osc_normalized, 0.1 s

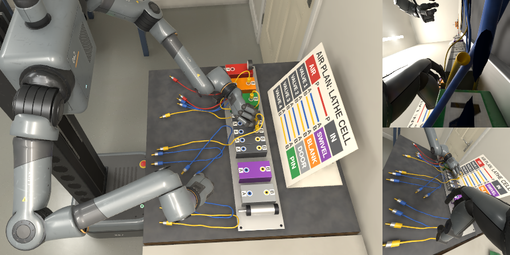R 436 -348 136, -1 0 -100, 57 82 0, 39, tips 17 9 116, 27 84 117, 6 44 75, -13 40 67. L 669 -38 65, 83 -38 -40, 20 89 -41, 0, tips 10 -38 106, 25 -57 110, 6 -46 63, -14 -43 56. Base. Camera 451 -737 1137, -2 54 -84, 100 -4 -5

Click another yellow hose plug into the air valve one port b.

[-0.001, -0.008, -0.003, 0.000, 0.000, 0.000, 0.19, 0.000, 0.000, 0.000, 0.000, 0.000, 0.000, 0.000, 0.000, 0.000, 0.000, 0.000, 0.000, -0.001, -0.005, 0.003, 0.000, 0.000, 0.000, 0.99, 0.000, 0.000, 0.000, 0.000, 0.000, 0.000, 0.000, 0.000, 0.000, 0.000, 0.000, 0.000, 0.000, 0.000, 0.002]
